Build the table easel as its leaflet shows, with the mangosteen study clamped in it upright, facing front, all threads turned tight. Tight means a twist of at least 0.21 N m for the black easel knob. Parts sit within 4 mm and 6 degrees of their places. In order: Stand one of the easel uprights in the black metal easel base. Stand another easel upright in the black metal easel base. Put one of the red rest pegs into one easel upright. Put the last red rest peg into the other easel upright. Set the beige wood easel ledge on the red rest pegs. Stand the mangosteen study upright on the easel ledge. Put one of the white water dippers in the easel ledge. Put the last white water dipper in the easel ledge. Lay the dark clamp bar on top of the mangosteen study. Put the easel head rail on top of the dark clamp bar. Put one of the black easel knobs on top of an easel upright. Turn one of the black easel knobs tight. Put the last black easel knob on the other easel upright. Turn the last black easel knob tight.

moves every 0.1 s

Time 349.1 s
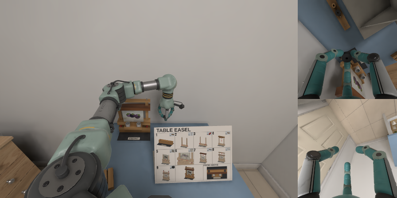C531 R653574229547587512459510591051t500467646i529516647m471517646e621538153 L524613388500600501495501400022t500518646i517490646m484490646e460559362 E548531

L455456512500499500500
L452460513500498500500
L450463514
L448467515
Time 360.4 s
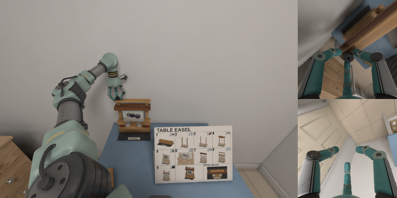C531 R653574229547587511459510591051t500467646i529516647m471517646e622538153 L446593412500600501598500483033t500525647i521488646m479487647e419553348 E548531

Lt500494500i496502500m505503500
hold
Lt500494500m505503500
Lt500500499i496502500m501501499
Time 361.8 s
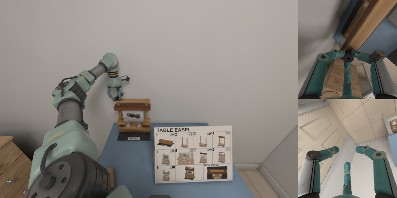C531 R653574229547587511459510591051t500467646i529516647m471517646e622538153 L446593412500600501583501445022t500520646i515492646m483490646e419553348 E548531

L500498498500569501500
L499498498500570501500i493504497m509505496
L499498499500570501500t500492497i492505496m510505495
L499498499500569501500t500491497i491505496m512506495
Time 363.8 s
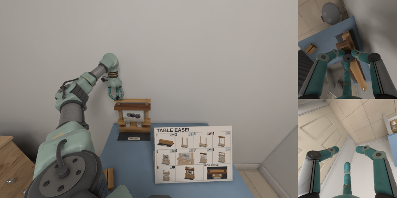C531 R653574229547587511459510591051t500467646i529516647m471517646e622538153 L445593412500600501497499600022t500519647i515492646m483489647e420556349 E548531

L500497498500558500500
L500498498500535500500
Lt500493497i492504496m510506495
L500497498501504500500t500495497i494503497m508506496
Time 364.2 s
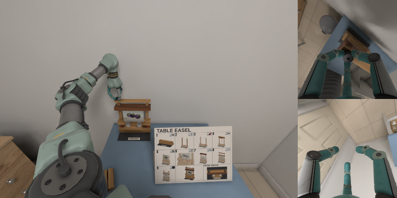C531 R653574229547587511459510591051t500467646i529516647m471517646e622538153 L446594412500600501537499593022t500520646i515492646m483489647e420556349 E548531

hold
Lm508505496
L500498498500500500500t500496498i495502498m506504497
Lt500498499i498501499m502501499
Lt500501500i501500500m499500500
Lt500502500i502499500m498499500
Lt500503500i503498500m497498500
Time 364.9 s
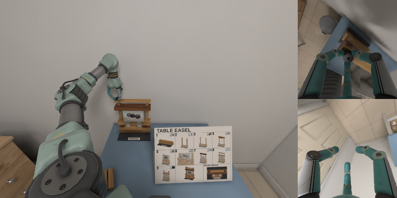C531 R653574229547587512459510591051t500467646i529516647m471517646e622538153 L446594412500600501538499593026t500522646i516491646m481489647e420556349 E548531

L500498499t500503500i503498500
L500498499t500501500i504498500
Lt500501500i503498500
hold
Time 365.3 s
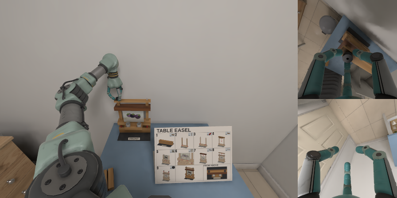C531 R653574229547587511459510591051t500467646i529516647m471517646e622538153 L446594412500600501538499593032t500524646i520488646m479488647e420556349 E548531

hold
L501498499500496500500i501499500
L501498499500477500500
L501498499500455499500
L500498498500439499500
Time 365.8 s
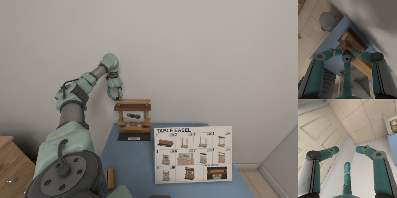C531 R653574229547587511459510591051t500467646i529516647m471517646e622538153 L446594412500600501516499599033t500524646i521488646m479488647e420556349 E548531

L500498498500432499500
L500498498500431499500
L500498499500430499500
L500498499500430499500
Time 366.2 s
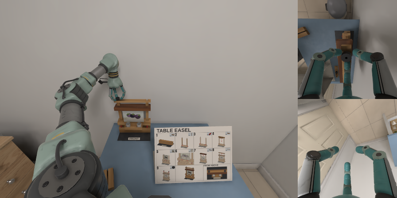C531 R653574229547587511459510591051t500467646i529516647m471517646e622538153 L446594412500600501440499580033t500524646i521488646m479488647e420556349 E548531

L500499499500430499500
L500499498500431499500
L500498498500431499500
L499498498500430499500
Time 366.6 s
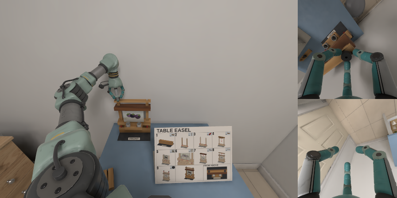C531 R653574229547587511459510591051t500467646i529516647m471517646e622538153 L446594412500600501401500511033t500524646i521488646m479488647e420555349 E548531

L500498499500430499500
L500498499500430499500
L500498498500430499500
L500498498500430499500
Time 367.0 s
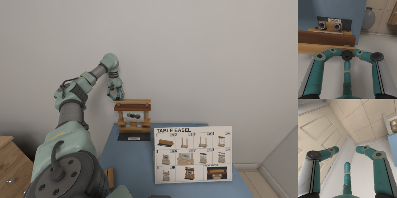C531 R653574229547587511459510591051t500467646i529516647m471517646e622538153 L446594412500600501424501434033t500524646i521488646m479488647e420555349 E548531

L499498498500430499500
L500498499500431499500
L500498499500431499500
L500499498500431499500
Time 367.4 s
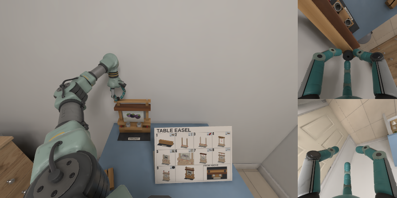C531 R653574229547587511459510591051t500467646i529516647m471517646e622538153 L446594412500600501496501400033t500524646i521488646m479488647e420554349 E548531

Re500500502 L500498498500430499500e500495500
L500498498500430499500
L499498499501430499500
L500498499501430499500
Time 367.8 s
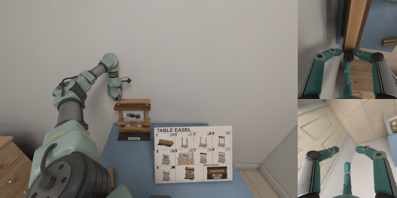C531 R653574229547588511459510591051t500467646i529516647m471517646e621537153 L446593412500600501571501429033t500525646i521488646m479488647e420553349 E548531

L499498498500434499500
L500498498500453499500
hold
L500499499500492500500
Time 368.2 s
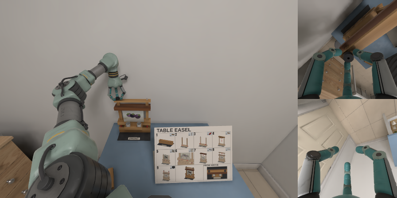C531 R653574229547587511459510591051t500467646i529516647m471517646e621537153 L446593412500600501598500482033t500525646i521488646m479488647e419553348 E548531

Lt500497500i497502500m504503499
Lt500496500i496502500m505503499
L500498498t500496500
Lt500496500i496502500m499500500
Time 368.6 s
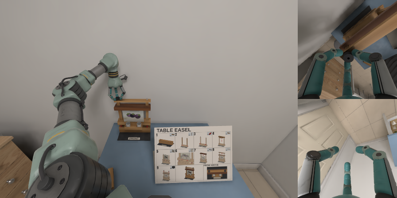C531 R653574229547587511459510591051t500467646i529516647m471517646e622537153 L446593412500600501599500484027t500522646i518489646m482489647e420553349 E548531

Lt500501500i496502500m499500500
Li496502500
Li496503500
Li496503500
